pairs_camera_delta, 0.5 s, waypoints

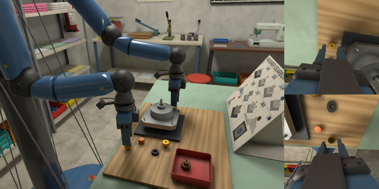R -54 158 721, 3 90 44, -5 45 -89, 38. L 159 34 955, 3 90 44, -34 43 -84, 38. Base. Camera 1367, -3 -90 -44

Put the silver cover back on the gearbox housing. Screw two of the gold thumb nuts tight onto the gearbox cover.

R: position x=+1 y=+20 z=+11 rotation rx=+0.1 ry=+0.0 rz=-0.1 | L: position x=+1 y=+22 z=+10 rotation rx=+0.0 ry=+0.1 rz=-0.1 | base forward=+0 left=+0 turn_left=+0.0
